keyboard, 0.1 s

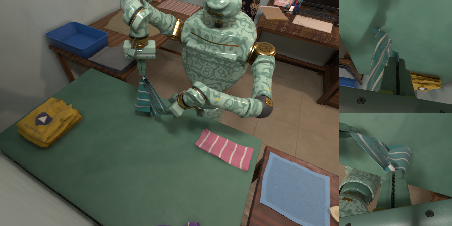R -94 459 598, -1 100 0, -100 -1 -6, 2. L 8 617 526, -53 80 28, -48 -1 -88, 2. Base. Camera 1541, 3 77 64, 100 -3 0

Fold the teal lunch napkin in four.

R> f1 w1 e4 z4 L> d4 r3 s1 k1 l1 x2
